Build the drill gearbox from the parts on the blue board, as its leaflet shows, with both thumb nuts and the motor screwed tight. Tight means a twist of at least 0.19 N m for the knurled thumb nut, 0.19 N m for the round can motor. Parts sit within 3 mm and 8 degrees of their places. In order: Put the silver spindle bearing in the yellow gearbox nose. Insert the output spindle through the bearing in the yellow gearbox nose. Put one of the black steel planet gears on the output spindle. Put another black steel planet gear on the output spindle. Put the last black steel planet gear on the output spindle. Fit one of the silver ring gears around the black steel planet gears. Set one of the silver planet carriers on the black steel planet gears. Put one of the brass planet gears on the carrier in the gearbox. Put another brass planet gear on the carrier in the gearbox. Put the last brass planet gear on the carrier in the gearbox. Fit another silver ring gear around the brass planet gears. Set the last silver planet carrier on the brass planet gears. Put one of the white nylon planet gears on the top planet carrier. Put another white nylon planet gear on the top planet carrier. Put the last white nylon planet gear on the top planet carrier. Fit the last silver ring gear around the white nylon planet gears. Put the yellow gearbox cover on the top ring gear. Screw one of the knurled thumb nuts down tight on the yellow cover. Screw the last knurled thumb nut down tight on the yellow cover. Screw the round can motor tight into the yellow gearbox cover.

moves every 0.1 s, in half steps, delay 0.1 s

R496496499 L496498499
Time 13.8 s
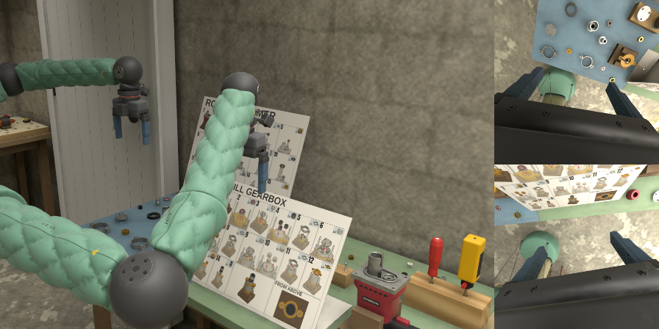C518 R498602525500600500583500444110e464601416 L412607635500600500583500444110e297567684

R496492499 L498494499
R498484499e504484506 L498486499e512494498
R497474501e504472506 L496474500e510482497
R496462500e503460503 L496462500e510470497
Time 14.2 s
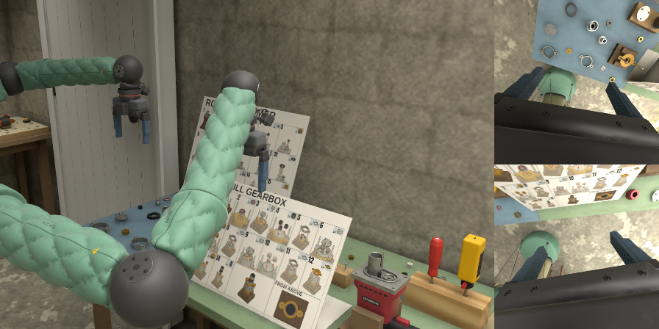C518 R499600525500600500583500444110e464601417 L413605635500600500583500444110e297566684

R494454500e504456506 L496454500e512466496
R496442499e505450509 L496444499e512458496
R498442499e505448509 L496444499e512456496
R498446499e504446506 L498446499e512456496
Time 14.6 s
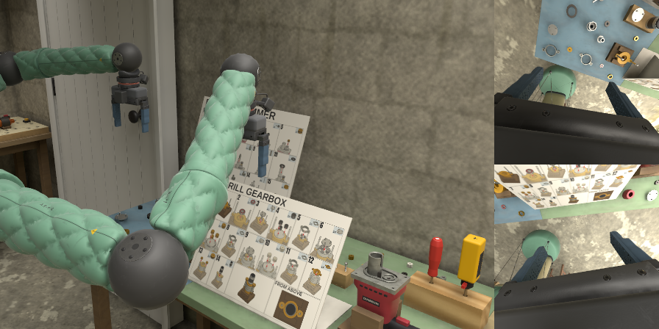C518 R498591525500600500583500444110e464592417 L412596635500600500583500444110e297558684

R496450500e504446506 L498448499e512458496
R496452500e504450506 L496452499e512462496
R496454499e504454506 L496456499e512466498
R496454499e502454505 L496456500e512464498
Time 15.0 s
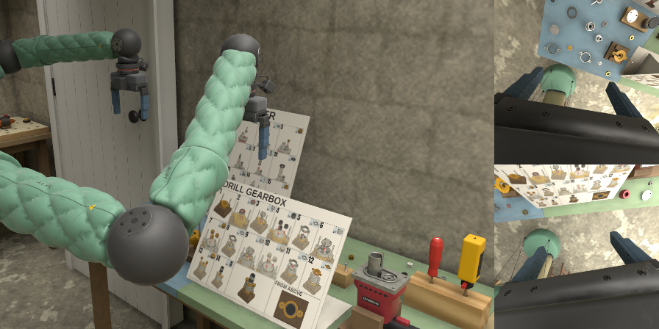C518 R498581525500600500583500444110e464582417 L412586635500600500583500444110e297548684

R496452499e503450503 L496452499e512460498
R496448499e504448506 L496450499e512458496
R496452499e504450506 L496452499e512462496
R497452501e504452506 L497452501e512462496
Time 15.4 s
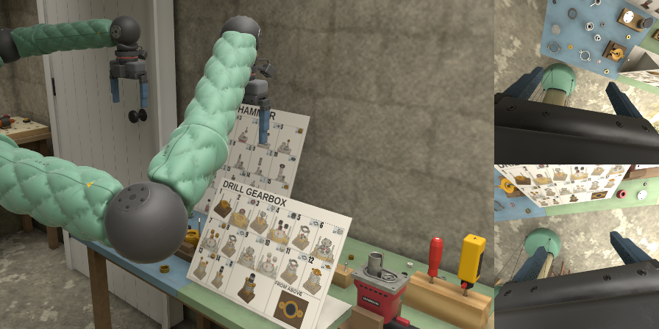C518 R498571525500600500583500444110e464573417 L412576635500600500583500444110e297539684

R496456500e504454506 L496458500e512466496
R496458500e504456506 L498460499e512466496
R496460499e504458506 L496460499e514468497
R496456499e504454506 L496456499e514464497
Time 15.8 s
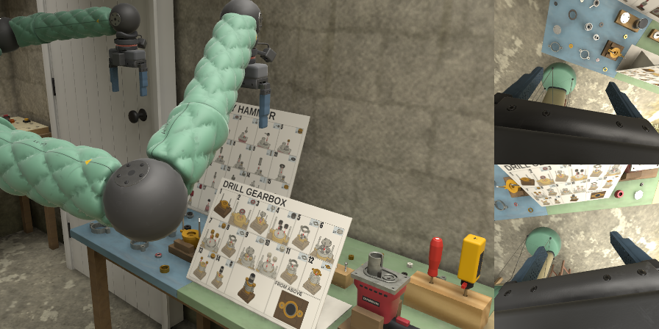C518 R498563525500600500583500444110e464565417 L412568635500600500583500444110e296530684

R496452499e504450506 L496454499e512462498
R496454500e502450505 L496454499e512462496
R496458499e504454506 L496460500e512468496
R496470499e503462503 L496470500e513476499
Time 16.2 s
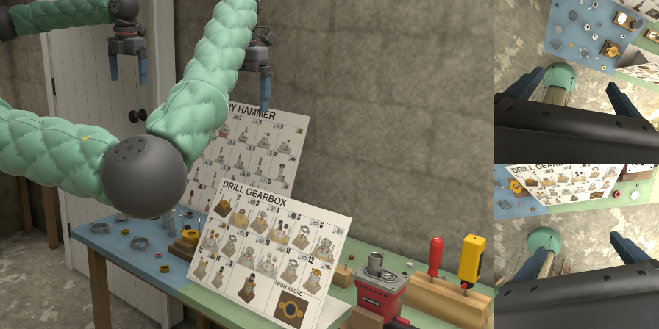C518 R498555525500600500583500444110e464556417 L412559635500600500583500444110e296521684

R498480499e503472503 L498482499e513486499
R497488501 L498490499
hold
hold
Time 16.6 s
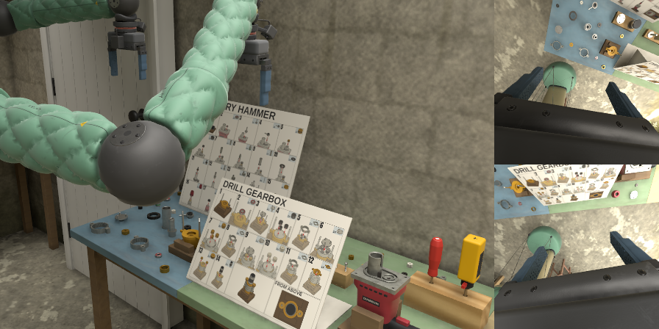C518 R498552525500600500583500444110e464551416 L412557635500600500583500444110e297517684

hold
hold
B500499500
B502496500
B505490500
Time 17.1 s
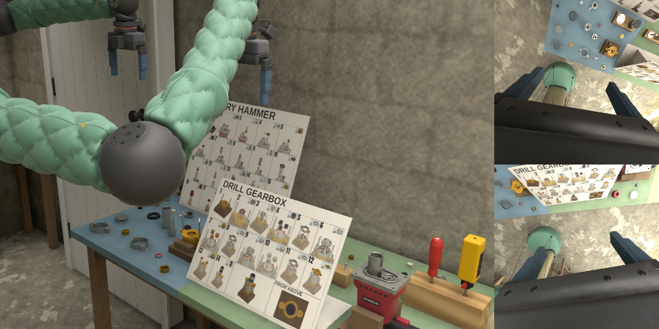C518 R498552525500600500583500444110e464551416 L412557635500600500583500444110e297517684

B508484500
B510478500
B513473500
B516468500
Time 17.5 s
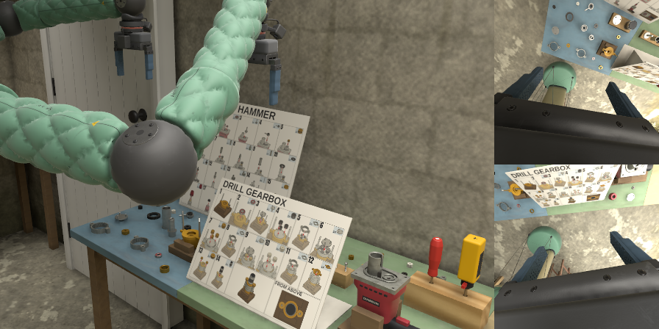C518 R505552524500600500583500444110e471551415 L419557634500600500583500444110e304517683

B518464499
B519460499
B521457500
B522454500
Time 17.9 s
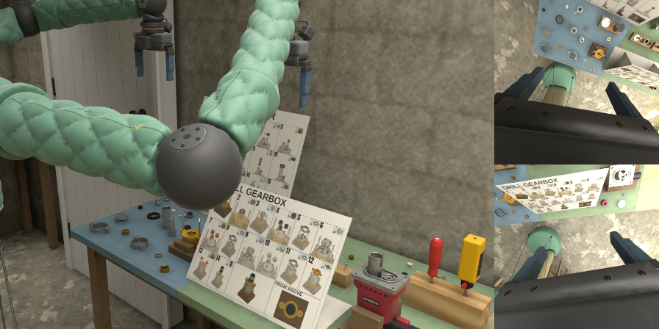C518 R521552521500600500583500444110e486551413 L435557632500600500583500444110e320517681

B523452499
B524451499
B524451500
B524450500
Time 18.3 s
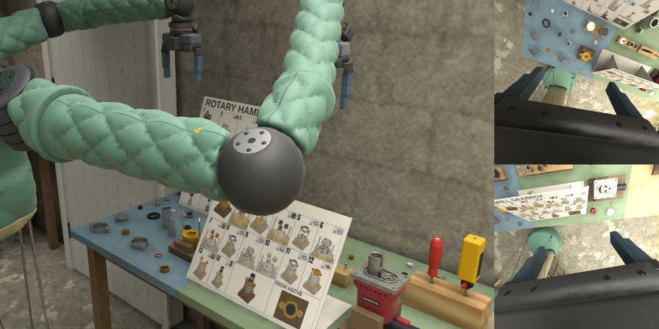C518 R542552518500600500583500444110e507551409 L457557628500600500583500444110e341517678

B523453499
B522455499
B521456500
B519459500
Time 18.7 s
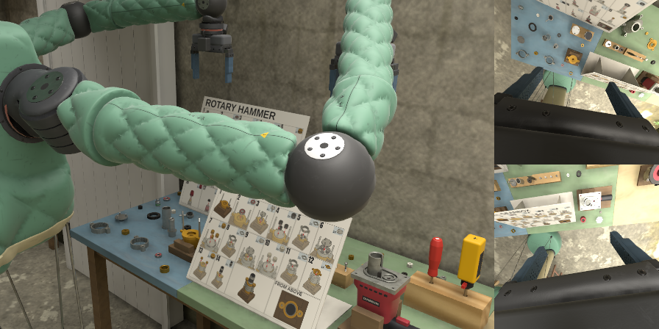C518 R564552514500600500583500444110e529551406 L478557625500600500583500444110e362517675

B517464499
B516468499
B514473500
B511478500
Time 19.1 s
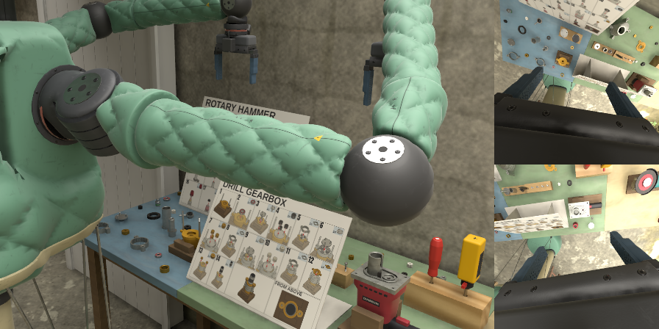C518 R581552511500600500583500444110e545551403 L495557622500600500583500444110e379517673

B507484500
B505489500
hold
hold
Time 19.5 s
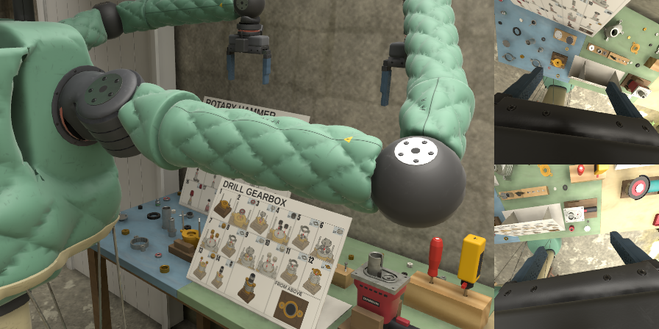C518 R588552511500600500583500444110e553551402 L503557621500600500583500444110e386517671

hold
hold
hold
hold
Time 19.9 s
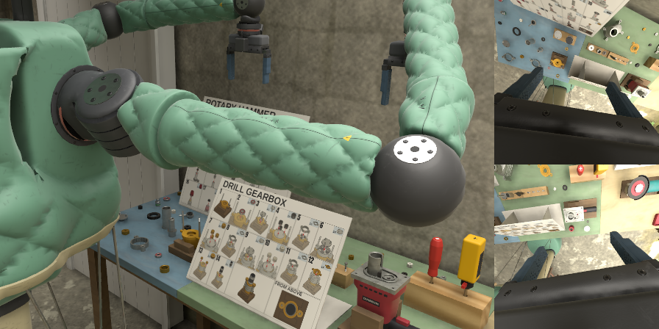C518 R588551511500600500583500444110e553551402 L503557621500600500583500444110e387517671

hold
hold
hold
E502501
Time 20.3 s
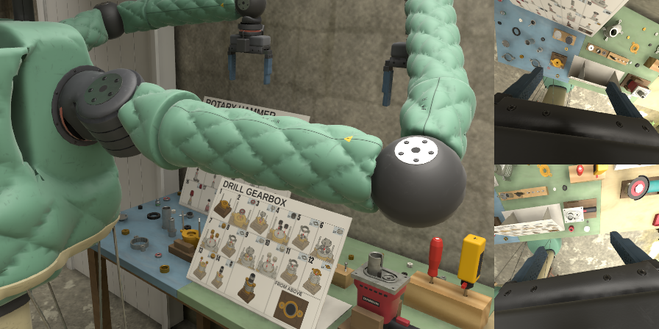C518 R589552510500600500583500444110e553551402 L503557621500600500583500444110e387517671

L496498499 E519508
E549521
R498498499 E583535
E608546
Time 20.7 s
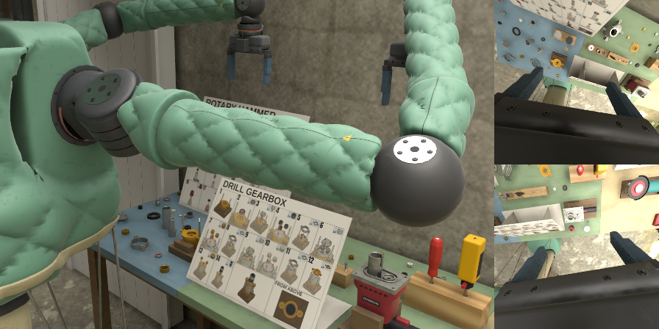C518 R588552511500600500583500444110e553551402 L503557621500600500583500444110e387517671

E617549
E604544
E573531
hold
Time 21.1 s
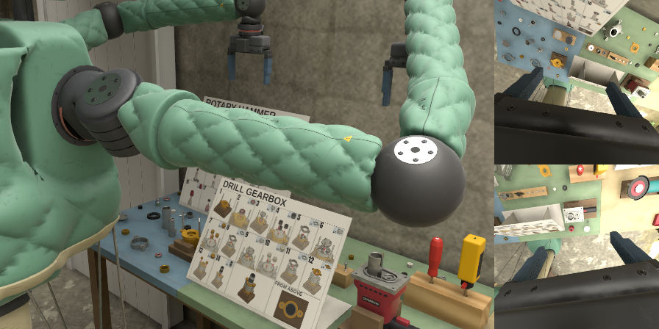C518 R589552511500600500583500444110e553551402 L503557621500600500583500444110e387517671

hold
hold
hold
hold
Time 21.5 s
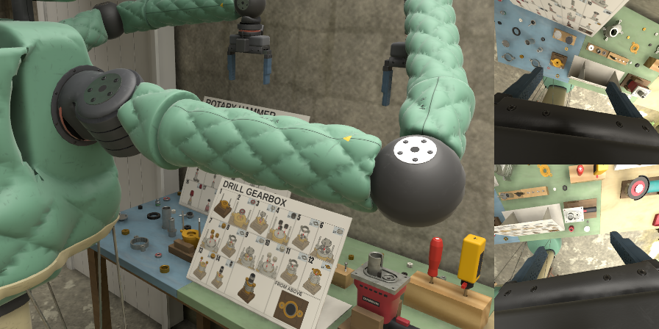C518 R589552511500600500583500444110e553551402 L503557621500600500583500444110e387517671

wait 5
R496498500
hold
R496500500
hold
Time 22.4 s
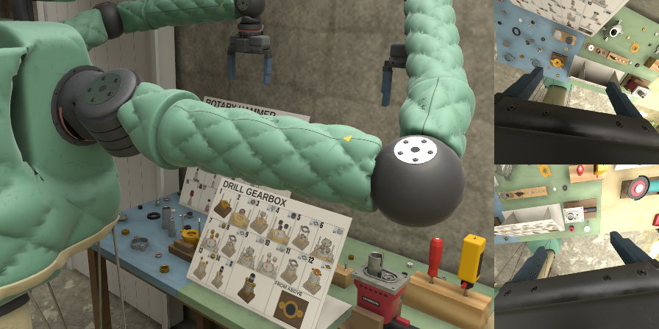C518 R589552511500600500583500444110e553551402 L503557621500600500583500444110e387517671

R496500500500498500500
R494500501
R494502501
R495502503
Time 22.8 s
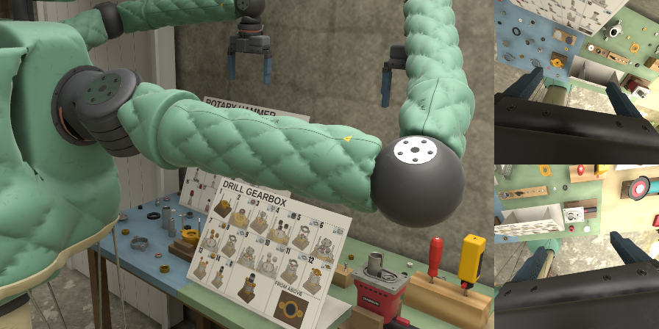C518 R588553511500600500583500444110e553551402 L503557621500600500583500444110e387517671

R495502503501498502500
R495502503e505504509 Le514506496
R494502501
R495502503502498499500
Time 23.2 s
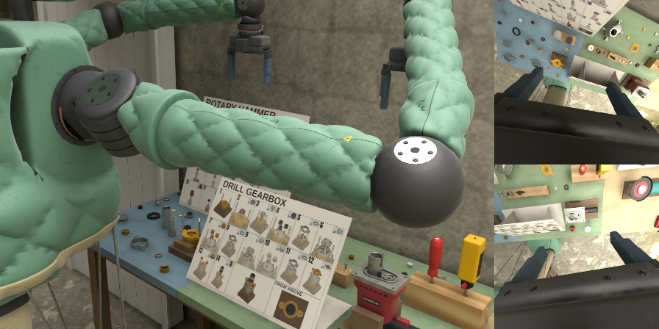C518 R588554512499600500584501445110e553552402 L503557621500600500583500444110e387517671

R493506504
R493506504501498502500
R493504504501498502500
R493504504e505504509 Le516506495
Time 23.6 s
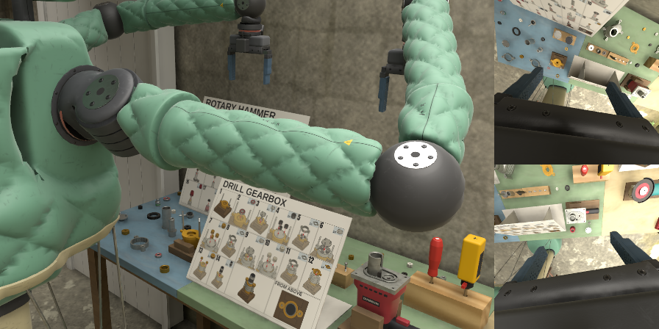C518 R588556512499600501584502446110e553553402 L503557621500600500583500444110e387517671

R491506505502498499500e505506509
R492506507503496501500e505504509
R492508507501496502500e505498509
R492508507e506500510
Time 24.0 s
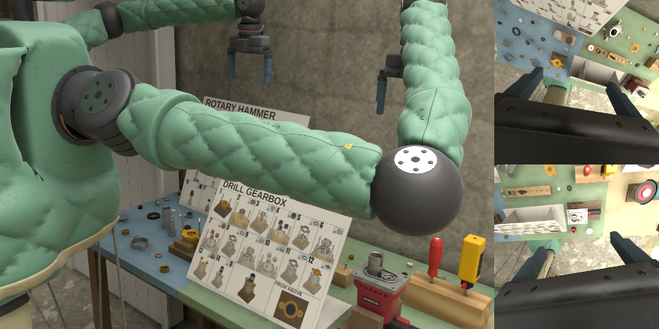C518 R587558514498600502585503448110e554555403 L503557621500600500583500444110e387517671

R492508507501498502500
R492510507501496502500
R492510510503496501500
R492508510503496501500e505500509
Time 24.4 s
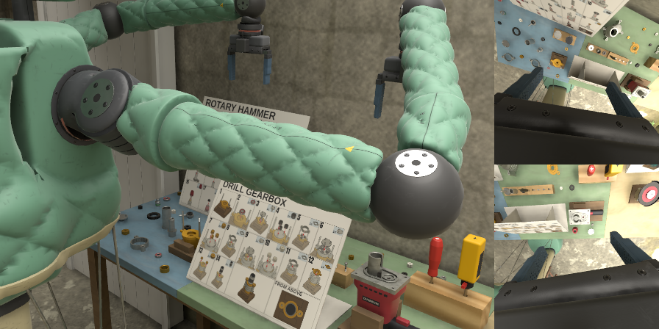C518 R586560515497600502586504450110e554556403 L503557621500600500583500444110e387517671

R492508510501496502500e508502514
R490508511501496502500e508500514
R490510511501496502500e506498506
R488512512503496501500e506500510
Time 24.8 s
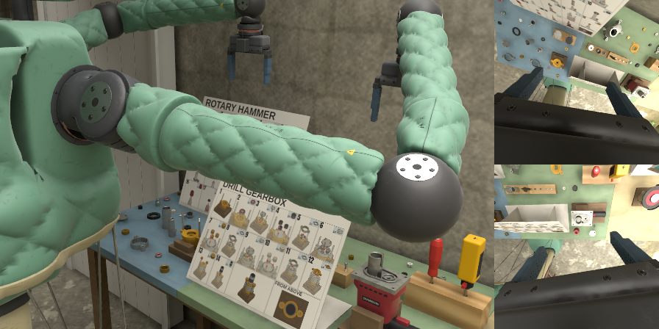C518 R585563518496600503588505452110e555558405 L503557621500600500583500444110e387517671

R488512512503494501500e506500510
R489506513e507496512
R487512513501494502500e507496512
R488512514501494502500e507496508
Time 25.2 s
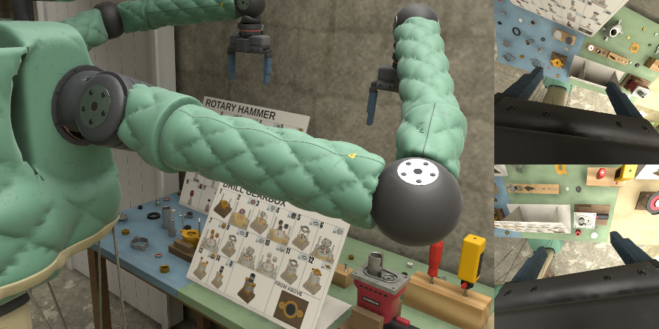C518 R584566520495600504589507455110e555560406 L503557621500600500583500444110e387517671

R488512514503494501500e507494512
R486512515503496501500e507496512
R486508515503494501500e507492512
R486512515501494502500e508492509
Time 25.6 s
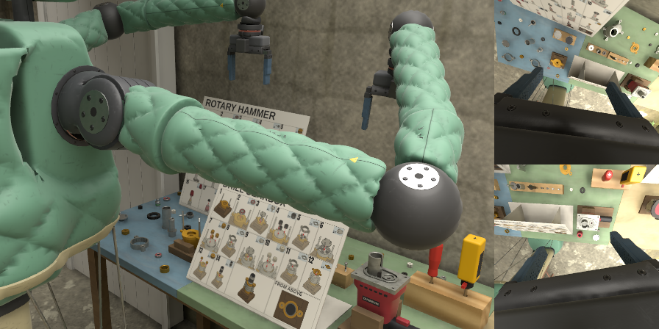C518 R582569524494600505591508459110e556562407 L503557621500600500583500444110e387517671

R484512516501494502500e508492509
R485510518503494501500e508490514
R485508518503494501500e507488508
R484512516503494501500e508490514
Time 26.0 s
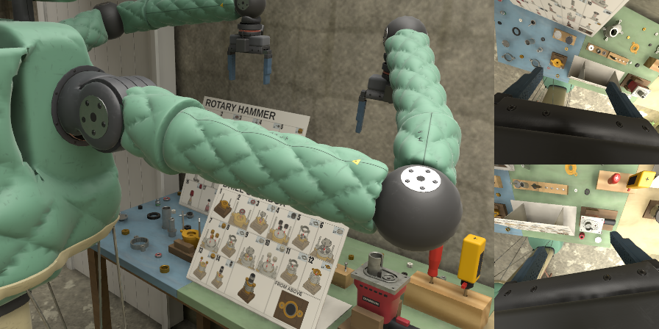C518 R580572527493600506592509463110e557564410 L503557621500600500583500444110e387517671

R483512518501492502500e509488511
R484510519503492501500e508482509
R481510519503492501500e508488514
R481510519503492501500e508490514
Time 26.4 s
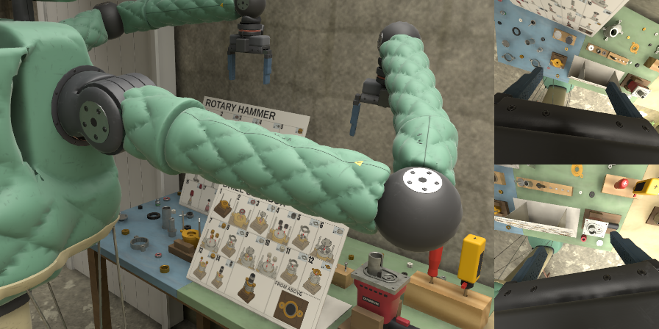C518 R577575532491599507594510468110e558565412 L503557621500600500583500444110e387517671

R481508519501492502500e509490511
R481510516501494502500e509494515
R481508519502494499500e510492517
R481508519502492499500e510498517
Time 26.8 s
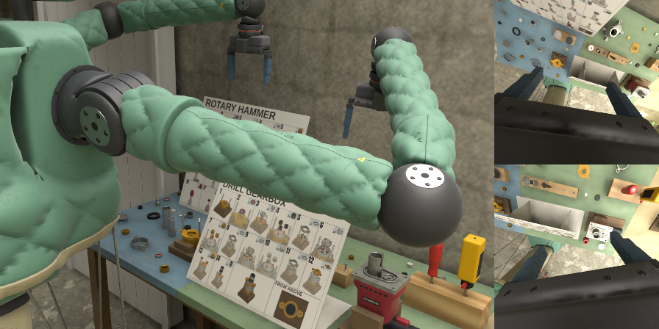C518 R574578536490599507596512473110e560564414 L503557621500600500583500444110e387517671

R481508519503492501500e510508520
R481508519503492501500e511516526
R481508519503492501500e511522526
R479506520502492499500e512526528
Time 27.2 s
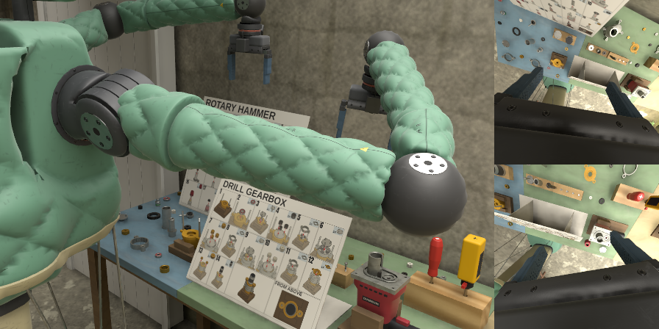C518 R571580541490599508597512478110e561561416 L503557621500600500583500444110e388517671

R480506521502492499500e512524528
R480506521502492499500e512518528
R479506520502492499500e512512528
R481504519502492499500e512510528
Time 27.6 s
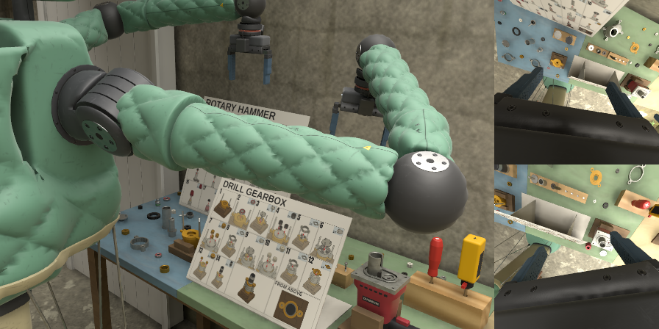C518 R567582545489599508598512484110e563561419 L503557621500600500583500444110e388517671

R481502519500492500500e513510529
R481502519500492500500e512512528
R480504517502492499500e510508524
R480504517502492499500e510504524
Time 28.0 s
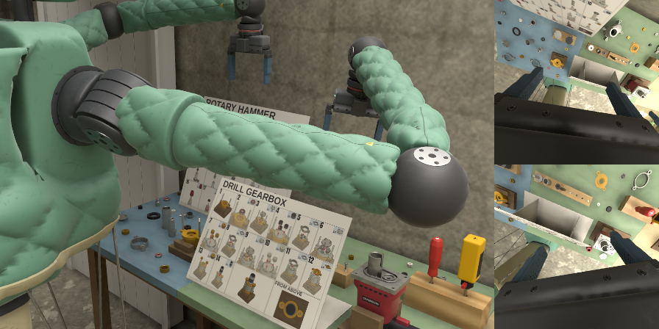C518 R564583549489599508599512490110e565561423 L503557621500600500583500444110e388517671

R480502517502492499500e511502526
R481502516499492498500e512502528
R481502516499492498500e512500528
R481500516502492499500e509500523
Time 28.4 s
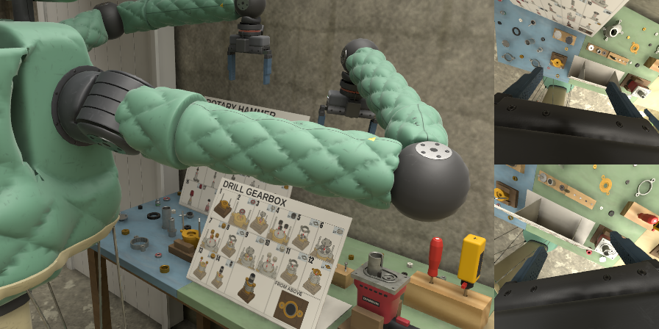C518 R561585553490599507599511495110e566560426 L503557621500600500583500444110e388517671

R482502513502494499500e508498521
R483502510499494498500e510496520
R484500512499494498500e511494522
R484500512501494497500e509494523
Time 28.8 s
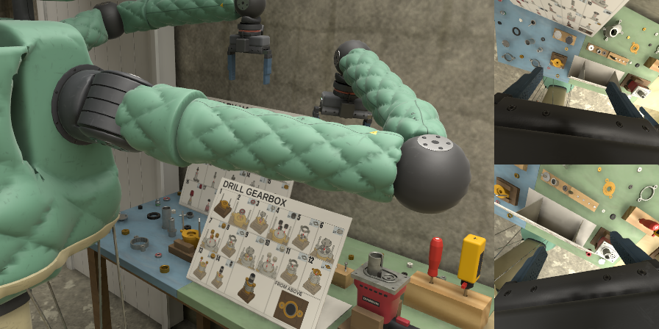C518 R558586556490599507600510501110e567557429 L503557621500600500583500444110e388517671

R484500512501494497500e508492521
R485500509499492498500e509492518
R486500508499492498500e508490521
R485500507499494498500e508492516
